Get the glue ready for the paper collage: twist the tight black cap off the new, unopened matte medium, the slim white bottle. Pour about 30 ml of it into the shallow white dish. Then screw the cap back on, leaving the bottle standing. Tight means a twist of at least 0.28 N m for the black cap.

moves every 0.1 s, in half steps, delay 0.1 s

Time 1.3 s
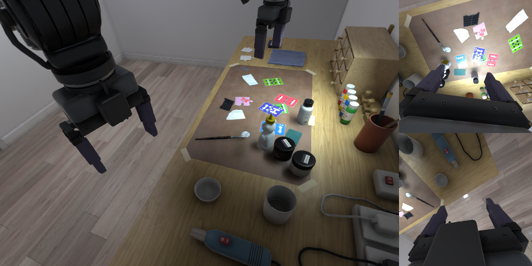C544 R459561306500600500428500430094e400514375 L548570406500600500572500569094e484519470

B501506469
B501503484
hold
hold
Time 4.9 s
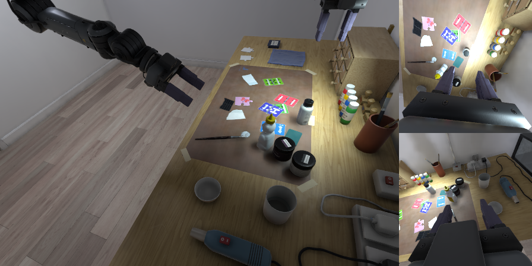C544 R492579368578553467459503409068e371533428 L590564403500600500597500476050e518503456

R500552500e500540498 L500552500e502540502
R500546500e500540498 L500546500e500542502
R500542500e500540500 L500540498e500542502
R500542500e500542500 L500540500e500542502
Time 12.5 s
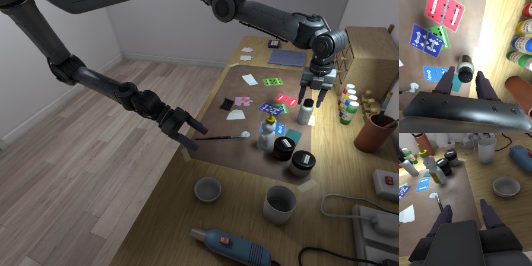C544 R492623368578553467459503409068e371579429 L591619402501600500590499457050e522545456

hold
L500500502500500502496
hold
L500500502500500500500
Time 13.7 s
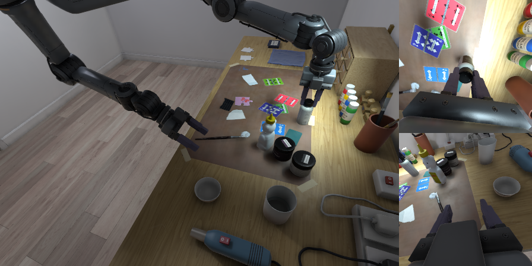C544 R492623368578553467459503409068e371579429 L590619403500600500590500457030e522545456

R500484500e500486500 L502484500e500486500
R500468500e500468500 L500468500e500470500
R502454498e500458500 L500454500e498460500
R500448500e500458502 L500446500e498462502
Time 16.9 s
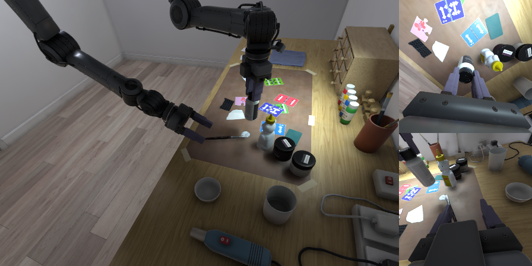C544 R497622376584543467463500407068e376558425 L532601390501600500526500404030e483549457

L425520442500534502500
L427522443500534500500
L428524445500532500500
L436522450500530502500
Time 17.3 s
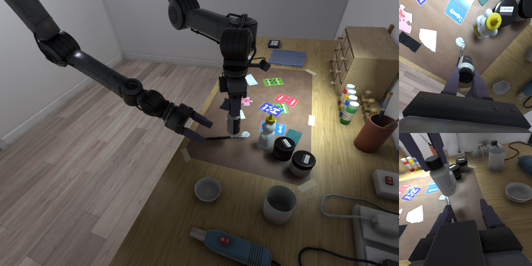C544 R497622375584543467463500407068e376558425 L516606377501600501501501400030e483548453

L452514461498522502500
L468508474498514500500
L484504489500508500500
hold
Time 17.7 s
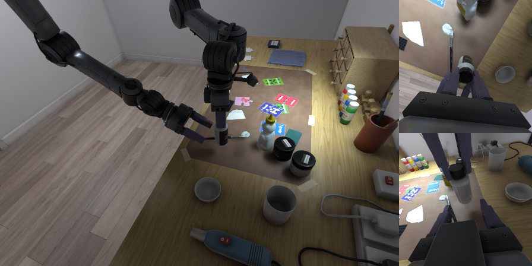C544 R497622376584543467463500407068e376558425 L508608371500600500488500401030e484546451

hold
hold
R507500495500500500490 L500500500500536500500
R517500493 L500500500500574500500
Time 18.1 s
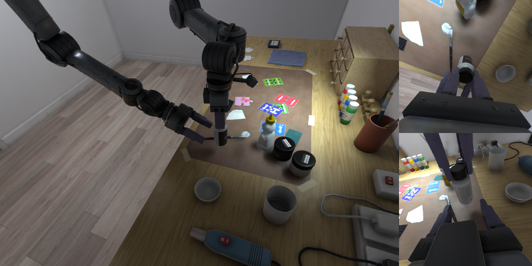C544 R498623375584543467464500407068e377558424 L507608371500600500469500405030e485545450

R533498487 L504498499500586500500
R542498483 L502498498500586500500e522486490
R544500481e540498468 L500500500500586500500e507496495
R542500483e535496461 L500500500500588502500e500498498
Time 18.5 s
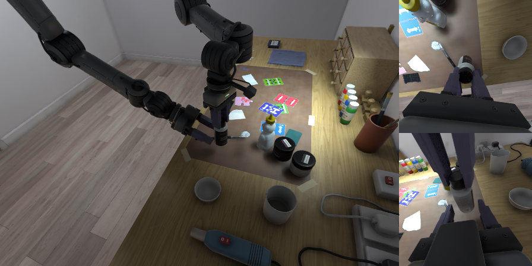C544 R506622372584542467463500407058e384558420 L508608371500600500422500437030e489543448

R531500487 L500500500500588500500e500498498
R522500492 L500498500500580500500e500498500
R511500498 L500500502500550500500
hold
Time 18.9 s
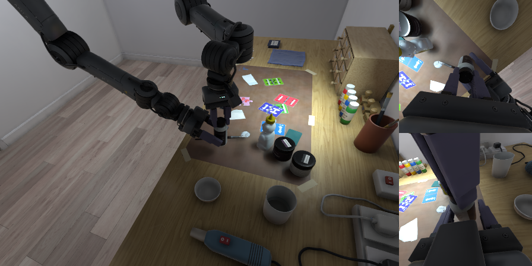C544 R511622370584542467463500407058e389557416 L508608371500600500401500487030e490542448

L500500500500502500500
R498500500500500500479
L500498498
hold
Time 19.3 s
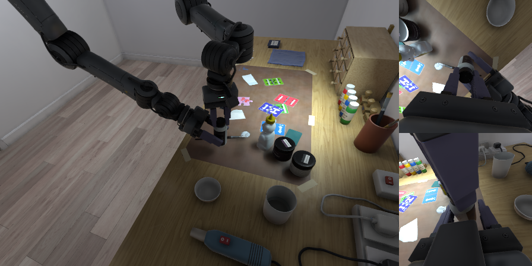C544 R511622370584542467463500407058e389557416 L508608371500600500401500488030e490542448

hold
hold
hold
hold
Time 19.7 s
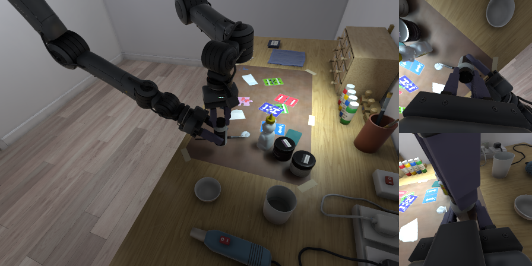C544 R511622370584542467464500407045e389557416 L508608371500600499401500488030e490542448

hold
hold
R500500498500500500490
hold
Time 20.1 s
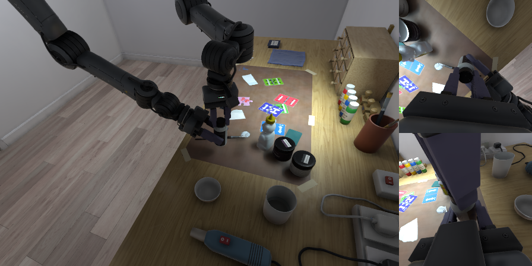C544 R511622370584542467464500407045e389557416 L508608371500600499401500488030e490542448

hold
hold
hold
hold
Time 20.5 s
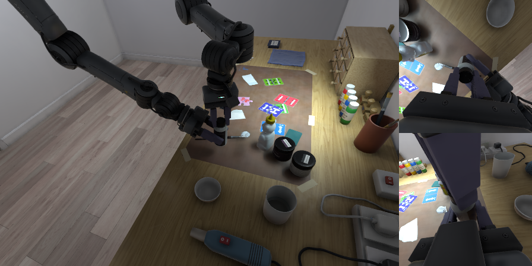C544 R511622370584542467464500407045e389557415 L508608371500600499401500488030e490542448

hold
L500500502502488500500
L500500502502470500500e483510503
L500500500500448500500
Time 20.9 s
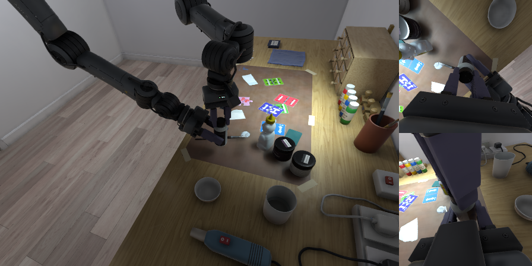C544 R511622370585542468464500407045e389557415 L508608371500600499402500478030e488543448

L500500502500428500500
L502500502502408500500
L500500500502394500500
L500500500500390498500
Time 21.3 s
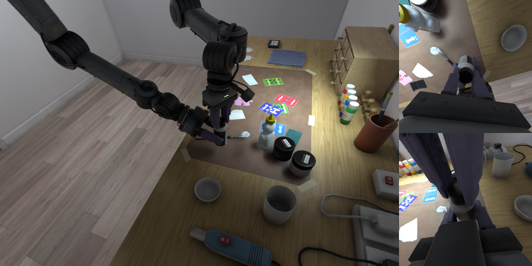C544 R511622370584542467464500407045e389557415 L508608371499600500436500423030e483546451

R500500500500500500500 L500500502500390498500
L500498502500390500500
R500500500 L500498500500390498500
L500500500500392498500
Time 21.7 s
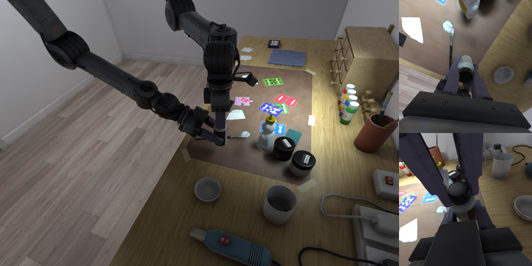C544 R511622370585541467464500407045e389557415 L508608371499600500525500403030e478549454

L502500500500392498500
L502500500500392498500
L500498500500390498500
L500498500500392498500
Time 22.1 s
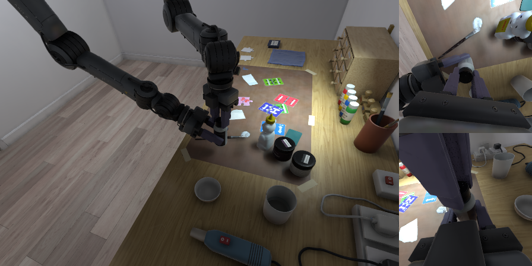C544 R511622370585541467464500407045e389557415 L508608371499600500583501444030e476550456

L500500500500392498500
L502500500501392496500
L502498500503392496500
L502498500503390496500
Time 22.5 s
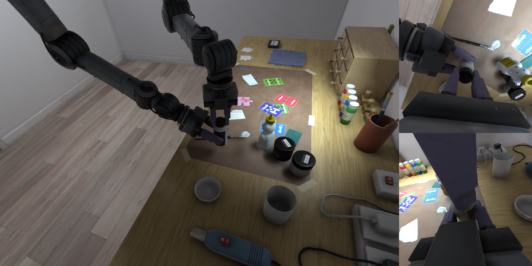C544 R511622370585542467464501407045e389557415 L508607371499600500597501523030e475550455

L502500500501392496500
L502500500503392496500
L502500500503390496500
L502498500503392496500e499486473
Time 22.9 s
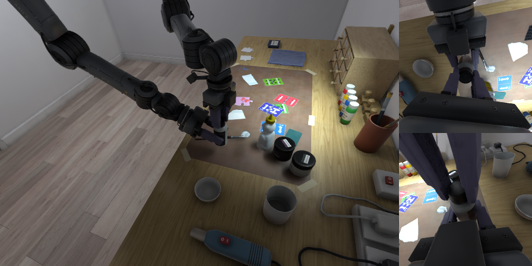C544 R511622370585542468464501407045e389557415 L508607371500600499548501588030e475549453

L502498500502392498500
L502498500502392498500
L502498500502390498500
L502496502502392498500
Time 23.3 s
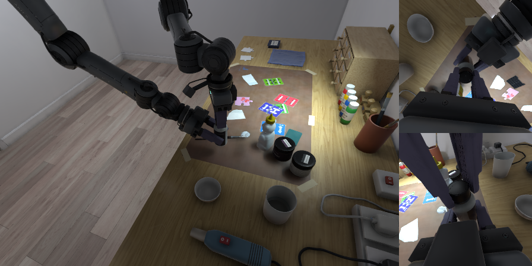C544 R511622370585542467464501407045e389557415 L508607371500600499467501594030e473546446

L500496502502392498500e499488480
L500496500502392498500e504494490
L500496502502392500500e505496495
L502496500502392500500e507498497
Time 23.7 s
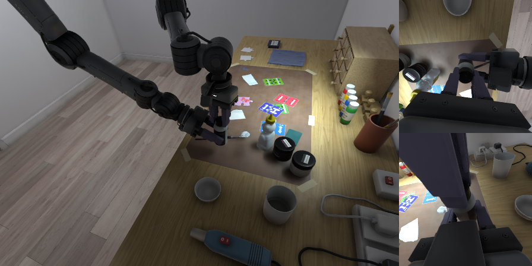C544 R511622370585542467464500407045e389557416 L508607371501600499408501540030e473544444

L500496500502392500500e506500501
L500494500502400500500e508502503
L500494500500416500500
L500496500500452498500e503498496
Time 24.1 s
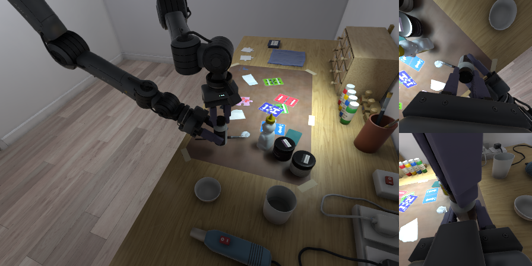C544 R511622370584542467464500407045e389557415 L508606371501600500406501467030e473544443

L500500500502484498500
L500502502502498500500
hold
L500498500
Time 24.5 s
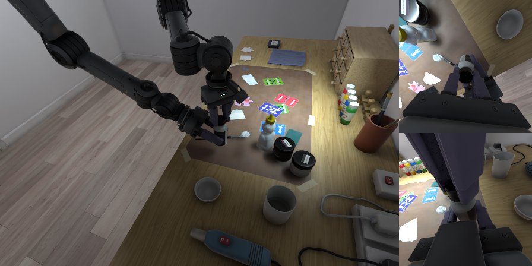C544 R511622370584542467464500407045e389557415 L508606371501600501408501460030e474544443

L500490500
L500480500
L502474500e524506512
L500476500e522508516
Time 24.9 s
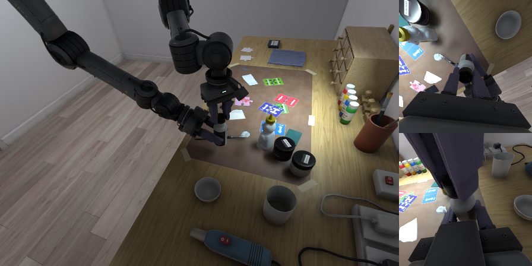C544 R511622370584542467464500407045e389557415 L508602371501600501408501460030e477544445

R501500496505502497500 L500486502e512506510
R499500492509506495500e499502492 Le502502502
R499500484516510493500e498502486
R500500478522512490500
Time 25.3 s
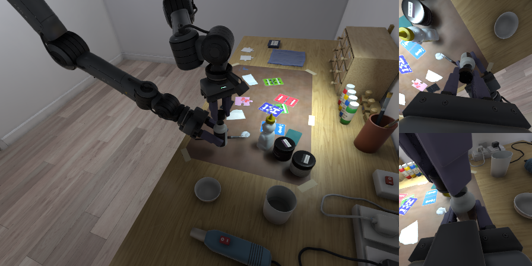C544 R511622368584542466460508409045e389557414 L508600371501600501408501460030e479544446

R500500476526514488500 L500500498500500502500
R500500476529516487500e509498493
R499500473529518487500e506498487 L500500500
R497500471528518489500e506498489 L500500500498500500500
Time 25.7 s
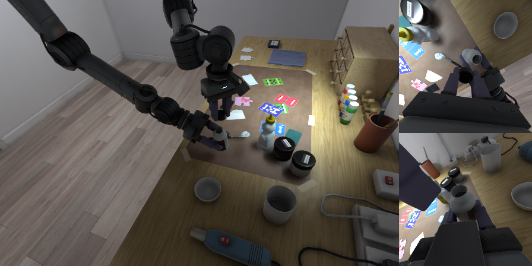C544 R511623362584541465451530418045e391557412 L508600371500600501408500460030e479544446

R499500473529516487500e508498489
R500500476529516487500e508498487
R499502473527516486500e508498489
R499500471527516486500e508498489
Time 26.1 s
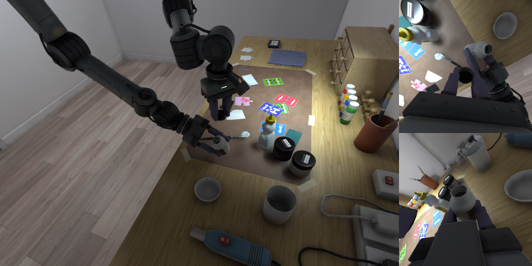C544 R510623356584540463446552434045e392556410 L508601371500600500408500460030e478545446

R499500473528516489500e506498487
R499502473528516489500e508496489
R499502473527518486500e508496489
R501500474527518486500e508498487
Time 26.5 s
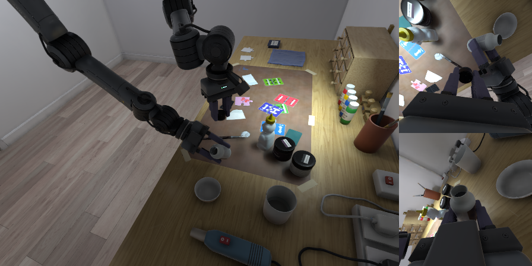C544 R510623350583540461445569454045e394556407 L508601371500600500408500460030e478545446

R499500473528516489500e508496489
R499500473529516487500
R499500473529516487500
R499502473528516489500e507496485
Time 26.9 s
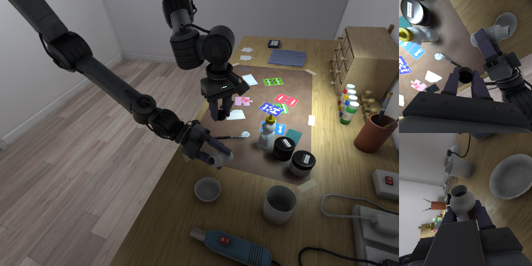C544 R510623344581541459448583481045e397555405 L508600371500600500408500460030e478545446

R498502475526516488500e507496483
R498500475524514488500e507496485
R501500484518510491500e504498489
R500500488511508496500e502498490
